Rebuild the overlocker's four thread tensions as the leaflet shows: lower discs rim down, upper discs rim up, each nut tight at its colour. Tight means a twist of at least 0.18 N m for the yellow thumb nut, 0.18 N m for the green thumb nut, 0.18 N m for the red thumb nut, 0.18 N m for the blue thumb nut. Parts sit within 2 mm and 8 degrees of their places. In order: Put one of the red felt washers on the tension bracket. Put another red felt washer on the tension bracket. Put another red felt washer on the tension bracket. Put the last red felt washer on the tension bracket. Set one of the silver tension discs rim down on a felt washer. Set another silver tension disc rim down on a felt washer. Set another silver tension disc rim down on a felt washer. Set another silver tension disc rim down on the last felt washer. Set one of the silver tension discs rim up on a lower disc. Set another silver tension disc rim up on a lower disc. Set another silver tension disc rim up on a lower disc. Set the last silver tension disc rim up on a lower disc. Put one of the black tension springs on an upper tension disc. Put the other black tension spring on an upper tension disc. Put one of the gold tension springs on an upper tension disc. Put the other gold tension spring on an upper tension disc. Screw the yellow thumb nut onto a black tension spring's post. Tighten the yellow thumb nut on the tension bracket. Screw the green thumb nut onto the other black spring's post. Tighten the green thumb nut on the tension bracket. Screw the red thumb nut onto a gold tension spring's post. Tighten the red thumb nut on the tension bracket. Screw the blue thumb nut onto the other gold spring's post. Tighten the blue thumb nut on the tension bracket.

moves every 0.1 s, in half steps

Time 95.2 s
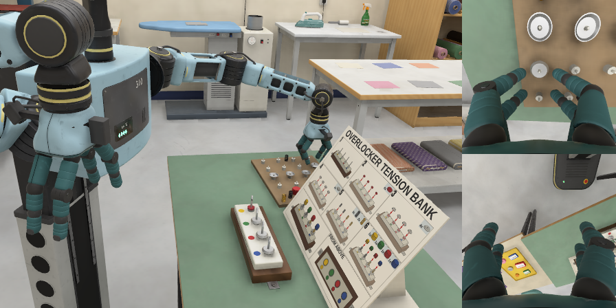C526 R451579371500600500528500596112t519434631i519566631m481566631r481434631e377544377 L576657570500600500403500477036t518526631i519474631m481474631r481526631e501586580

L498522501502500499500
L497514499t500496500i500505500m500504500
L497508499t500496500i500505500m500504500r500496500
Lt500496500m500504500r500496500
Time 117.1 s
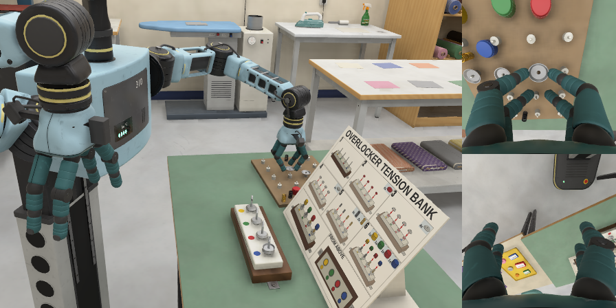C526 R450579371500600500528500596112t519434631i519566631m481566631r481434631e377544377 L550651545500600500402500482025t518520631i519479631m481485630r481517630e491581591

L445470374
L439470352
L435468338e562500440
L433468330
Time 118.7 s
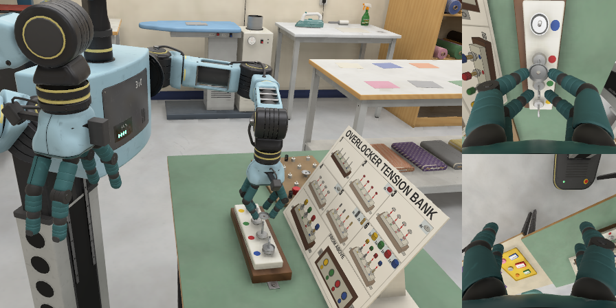C526 R450579371500600500528500596112t519434631i519566631m481566631r481434631e377544377 L523639461500600501402500482025t518520631i519479631m481485630r481516630e518582537

hold
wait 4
L500500504
hold
hold
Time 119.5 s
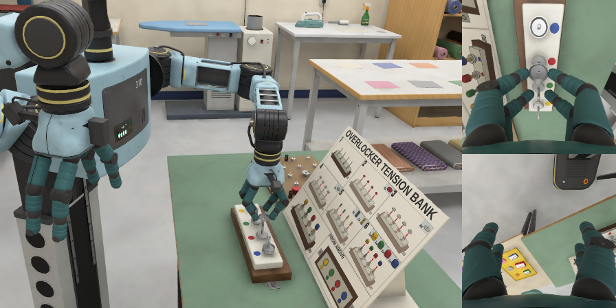C526 R450579371500600500528500596112t519434631i519566631m481566631r481434631e377544377 L523639460500600500402500482025t518520631i519479631m481485630r481516630e518582537

hold
L497502504
L497506504
L497510504
L497510504
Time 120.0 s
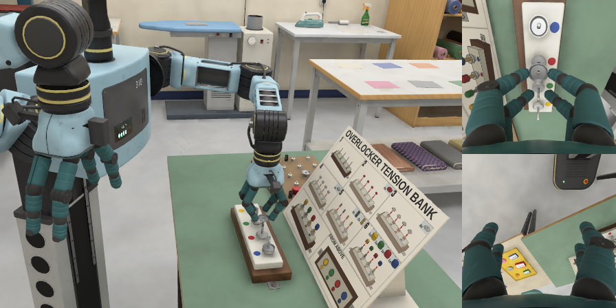C526 R450579371500600500528500596112t519434631i519566631m481566631r481434631e377544377 L523640460500600500402500482025t518520631i519479631m481485630r481516630e518583537

L497510504
L499510503
L499514503
L499516503
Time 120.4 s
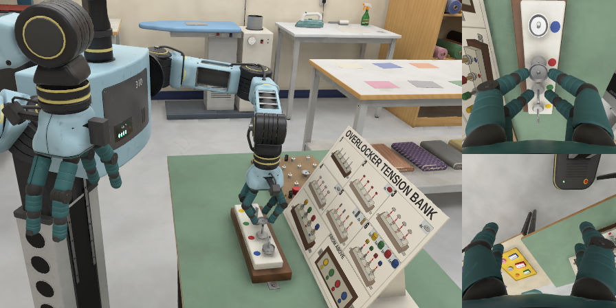C526 R450579371500600500528500596112t519434631i519566631m481566631r481434631e377544377 L523642460500600500402500482025t518520631i519479631m481485630r481516630e518584537

L499522503
L499526503
L499530503
L497530504
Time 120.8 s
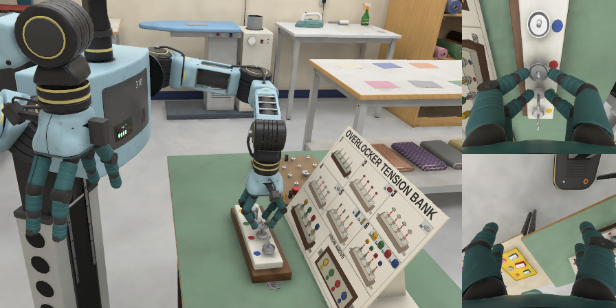C526 R450579371500600500528500596112t519434631i519566631m481566631r481434631e377544377 L523645460500600500402500482025t518520631i519479631m481485630r481516630e518585537

L499524503
L499518503t500499500
Li500501500
Lt500501500i500499500m500499500r500501500
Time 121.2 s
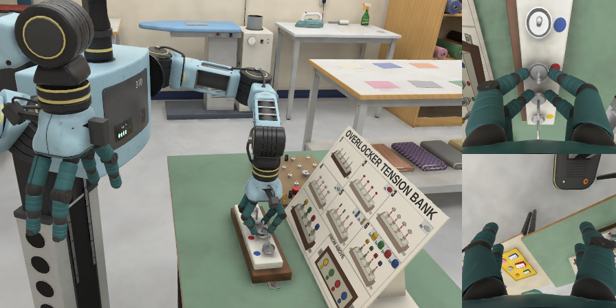C526 R450579371500600500528500596112t519434631i519566631m481566631r481434631e377544377 L523649461500600500402500482025t518520631i519479631m481485630r481516630e517587537

Lt500503500i500496500m500496500r500504500
Lt500505500i500495500m500494500r500506500
Lt500506500i500495500m500491501r500508501
Lt500504500i500498500m500492501
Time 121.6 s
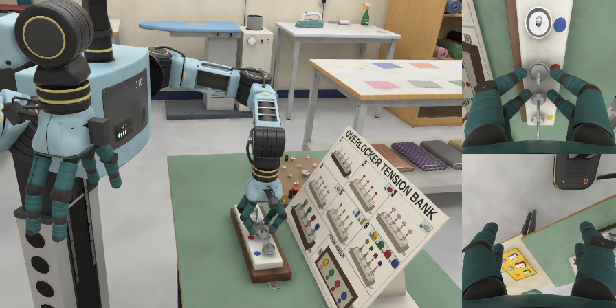C526 R450579371500600500528500596112t519434631i519566631m481566631r481434631e377544377 L523650460500600500402500482034t518525631i519474631m481480631r481522630e517587537

hold
Lr500503500
Lm500498500
Lr500501500
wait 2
L499490507
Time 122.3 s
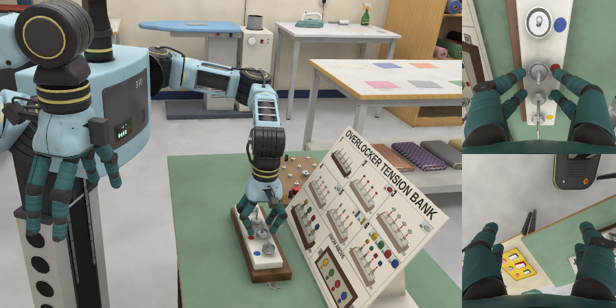C526 R450579371500600500528500596112t519434631i519566631m481566631r481434631e377544377 L523650460500600500402500482037t518527631i519474631m481474631r481526631e517587537

L499480516
L501464539
L504452564
L512442596
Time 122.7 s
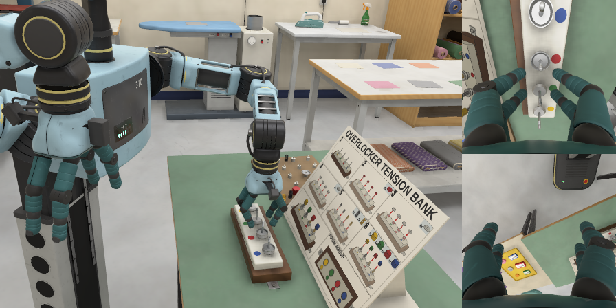C526 R450579371500600501528499596112t519434631i519566631m481566631r481434631e377544377 L523645465500600500402500482037t518527631i519474631m481474631r481526631e518585542

L518440622
L526460643
L532486657
L542510664
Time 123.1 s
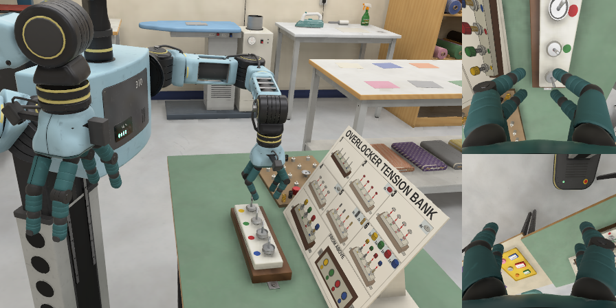C526 R450579371500600501528499596112t519434631i519566631m481566631r481434631e377544377 L527638485500600499402500482037t518527631i519474631m481474631r481526631e513581561

L549524665
L557530663
L565532662
L574534657
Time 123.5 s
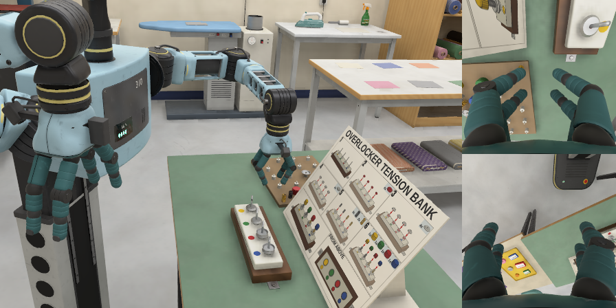C526 R450579371500600501528499596112t519434631i519566631m481566631r481434631e377544377 L534642507500600499402500482037t518527631i519474631m481474631r481526631e503582580

L582532654
L589534646
L595532641
L594532628e491498509
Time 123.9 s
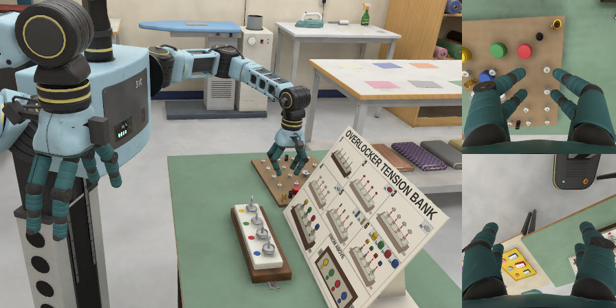C526 R450579371500600500528500596112t519434631i519566631m481566631r481434631e377544377 L549648533499600499402499482037t518527631i519474631m481474631r481526631e495582587

L590528615
L578522594
L564518574
L546516551
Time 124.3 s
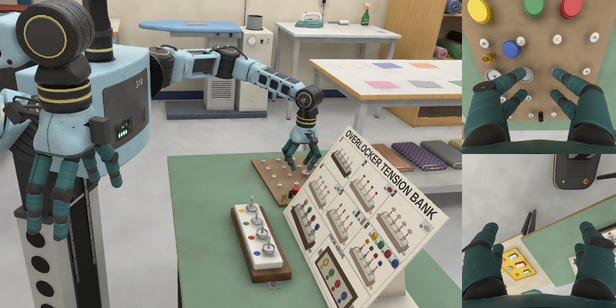C526 R451579371500600500528500596112t519434631i519566631m481566631r481434631e377544377 L560652548499600499402499482037t518527631i519474631m481474631r481526631e496582586

L531512532
L517508516
L508504507501500497500
hold
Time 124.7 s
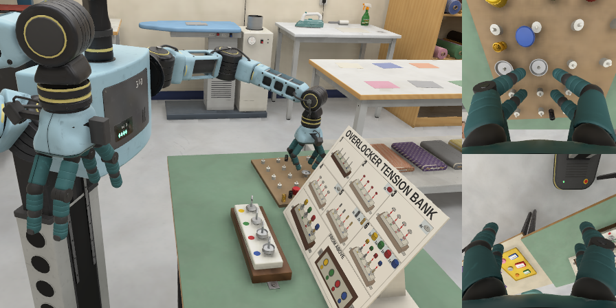C526 R451579371500600500528500596112t519434631i519566631m481566631r481434631e377544377 L566654554499600500402499482037t518527631i519474631m481474631r481526631e498583585

hold
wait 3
L497498499
L496498497
hold
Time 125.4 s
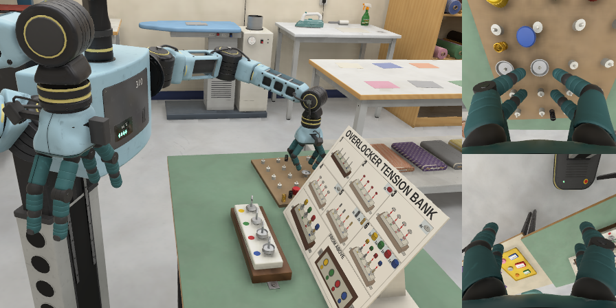C526 R451579371500600500528500596112t519434631i519566631m481566631r481434631e377544377 L566654554500600500402500482037t518527631i519474631m481474631r481526631e497583585

hold
hold
L499506498
L499514498
L498520501
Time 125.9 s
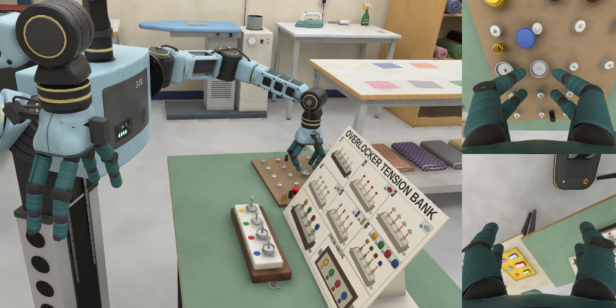C526 R450579371500600500528500596112t519434631i519566631m481566631r481434631e377544377 L566655553500600500402500482037t518527631i519474631m481474631r481526631e498583585

L498522501t500495500i500505500m500506500r500495500
L498518501
L497512499t500495500i500505500
L497506499t500495500i500505500m500505500r500495500
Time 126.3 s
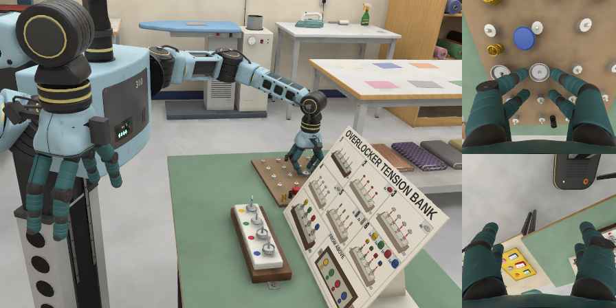C526 R451579371500600500528500596112t519434631i519566631m481566631r481434631e377544377 L566658553500600500402500482029t518522631i519477631m481478631r481522631e498584584

Lt500498499i500503499m500503499r500498499
Lt500498499i500504499m500504499r500497499
L498500501t500498500i500505499m500504499r500497500
Lt500497500r500498500
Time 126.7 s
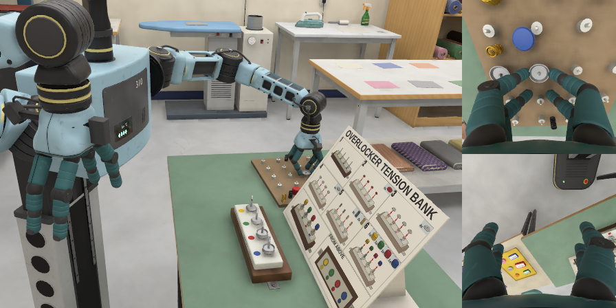C526 R450579371500600500528500596112t519434631i519566631m481566631r481434631e377544377 L566658553500600500402500482025t518520631i519480631m481483631r481519630e498584584

hold
hold
L498492501
L498484501
L498474501
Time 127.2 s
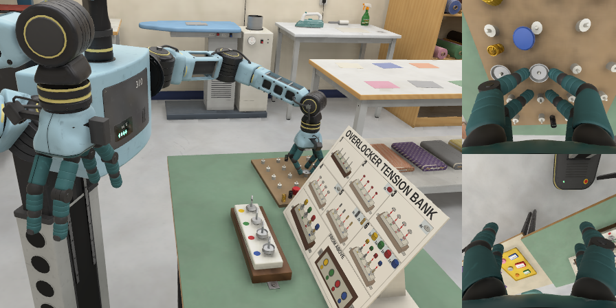C526 R451579371500600500528500596112t519434631i519566631m481566631r481434631e377544377 L566657553500600500402500482025t518520631i519480631m481484630r481518630e498584585

L496466497
L485464483
L472466465
L457470441
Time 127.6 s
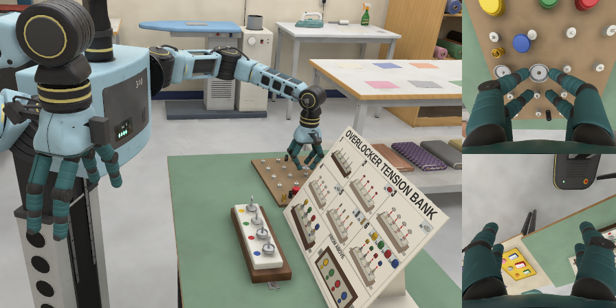C526 R451579371500600500528500596112t519434631i519566631m481566631r481434631e377544377 L563652550500600500402500482025t518520631i519480631m481484630r481518630e497583586

L440472420
L425474394
L411472374
L404472357e526492475
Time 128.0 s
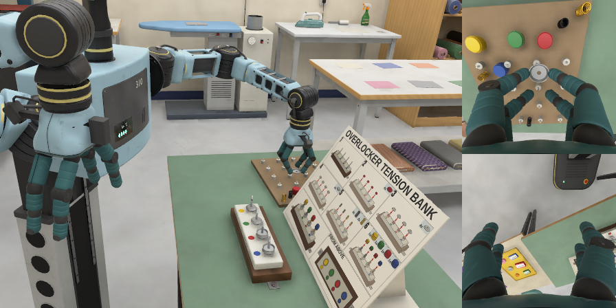C526 R450579371500600500528500596112t519434631i519566631m481566631r481434631e377544377 L552648534501600500402501482025t518520631i519480631m481484630r481518630e497582586

L402470349
L403470347
L405470346
L407470345
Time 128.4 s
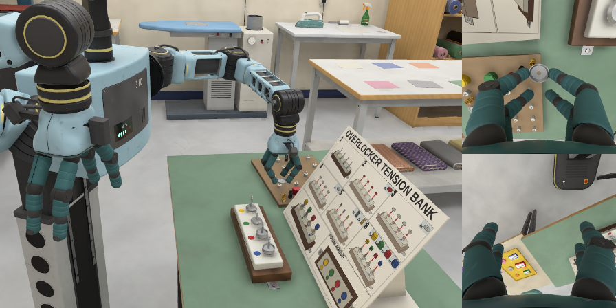C526 R450579371500600500528500596112t519434631i519566631m481566631r481434631e377544377 L540644512501600500402501482025t518520631i519480631m481484630r481518630e503581579

L411472345
L416474351
L426478362
L438484383e539496400
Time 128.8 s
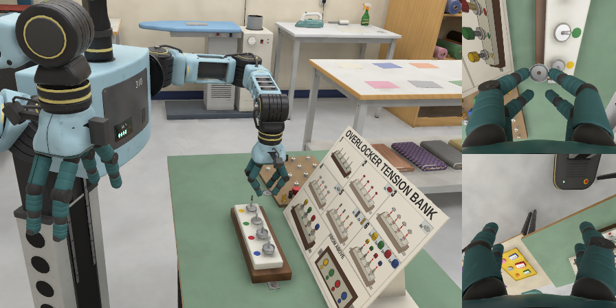C526 R451579371500600500528500596112t519434631i519566631m481566631r481434631e377544377 L526639486500600501402501482025t518520631i519480631m481484630r481518630e512582563

L451490406
L465498435
L476504458
hold
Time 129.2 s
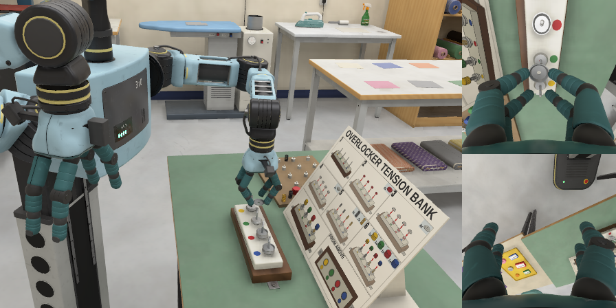C526 R450579371500600500528500596112t519434631i519566631m481566631r481434631e377544377 L521639476500600501402500482025t518520631i519480631m481484630r481518630e516582552

hold
hold
L498500501
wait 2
L499502503
L499506503
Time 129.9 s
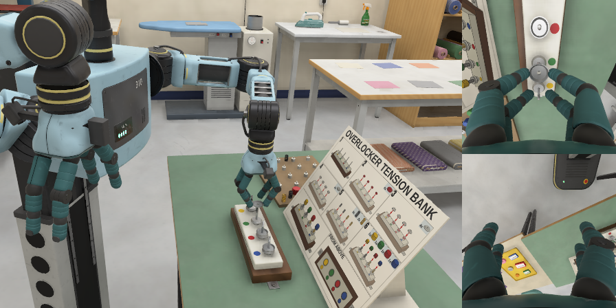C526 R450579371500600500528500596112t519434631i519566631m481566631r481434631e377544377 L520639474500600500402500482025t518520631i519480631m481484630r481518630e516582551

L497510504
L497510504
L499510503
L499510503
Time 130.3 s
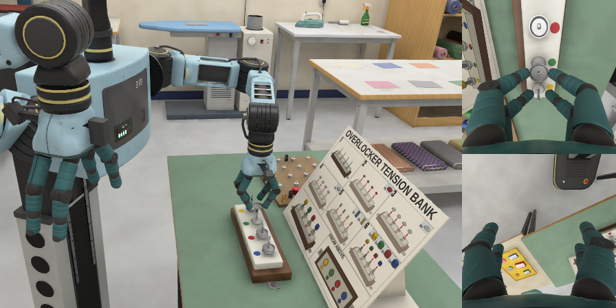C526 R450579371500600500528500596112t519434631i519566631m481566631r481434631e377544377 L520641474500600500402500482025t518520631i519480631m481484630r481518630e516583551

L499512503
L499516503
L498522501
L498526501
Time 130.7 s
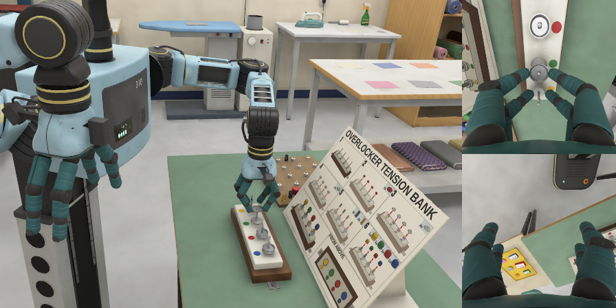C526 R450579371500600500528500596112t519434631i519566631m481566631r481434631e377544377 L521644474500600500402500482025t518520631i519480631m481484630r481518630e516584551

L498530501
L499530503
L499524503t500497499i500504499m500501500r500498500
L499518503
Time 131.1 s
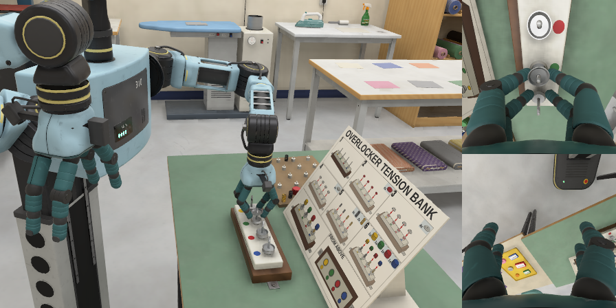C526 R450579371500600500528500596112t519434631i519566631m481566631r481434631e377544377 L520648474500600500402500482019t518518631i519483631m481485630r481517630e516586550

L499510503t500501500i500499500m500498500r500501500
Lt500506501i500493501m500493501r500506501
Lt500509501i500490501m500489501r500510501
hold
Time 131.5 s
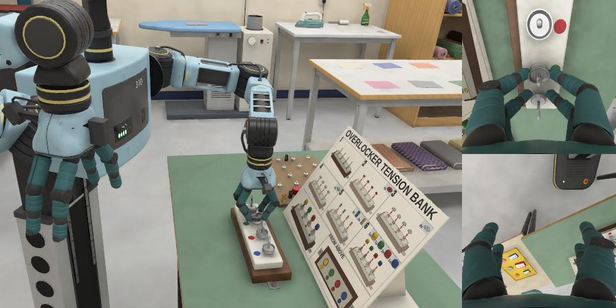C526 R450579371500600500528500596112t519434631i519566631m481566631r481434631e377544377 L520650474500600500402500482024t518521631i519481631m481482631r481519631e516586550

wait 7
L497500504
hold
hold
hold
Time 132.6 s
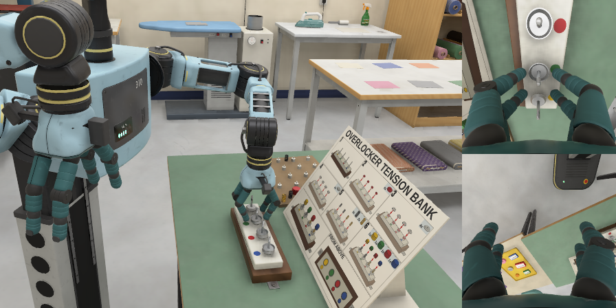C526 R450579371500600500528500596112t519434631i519566631m481566631r481434631e377544377 L520650475500600500402500482036t518526631i519474631m481474631r481526631e516586551

L502488508
L503476516
L509458538
L515446559
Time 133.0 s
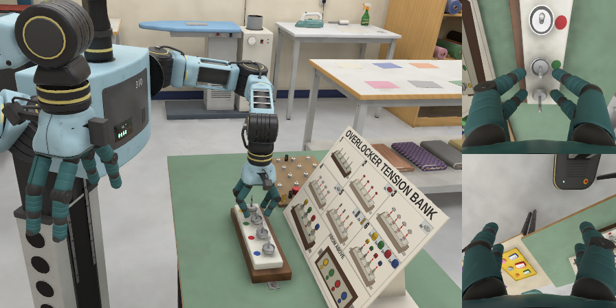C526 R450579371500600500528500596112t519434631i519566631m481566631r481434631e377544377 L521647476500600500402500482036t518526631i519474631m481474631r481526631e516585553

L524438584
L534440604
L545464623
L556490637
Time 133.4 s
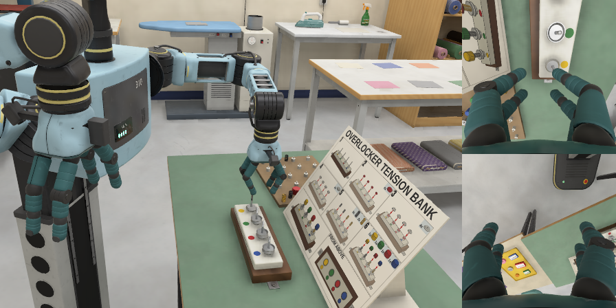C526 R450579371500600501528499596112t519434631i519566631m481566631r481434631e377544377 L526638491501600499402500482036t518526631i519474631m481474631r481526631e511581566

L568514647
L576526652
L584532650
L592534647
